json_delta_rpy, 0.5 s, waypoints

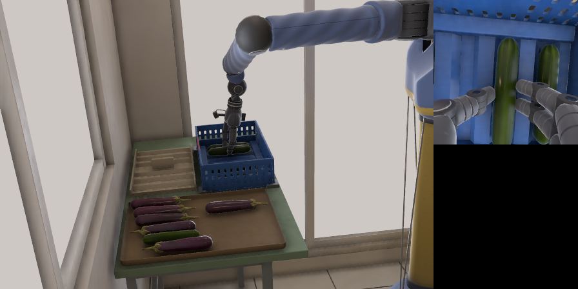R 70 -911 908, 2 -18 -98, -92 -40 5, 28, tips 0 -26 176, 15 24 178, -15 24 177. Base. Camera 2005 -266 1765, -87 -31 -38, -31 95 -7

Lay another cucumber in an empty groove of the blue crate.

{"arm": {"position": {"x": -0.6, "y": 1.9, "z": -10.0}, "rotation": {"roll": -0.1, "pitch": 0.1, "yaw": 0.0}, "grip": 0.10, "thumb": {"thumb_x": 0.0, "thumb_y": 6.5, "thumb_z": -2.0}, "index": {"index_x": 0.0, "index_y": -5.0, "index_z": -1.9}, "middle": {"middle_x": 0.0, "middle_y": -7.3, "middle_z": -2.5}}, "base": {"forward": 0.1, "left": 0.0, "turn_left": 0.0}}
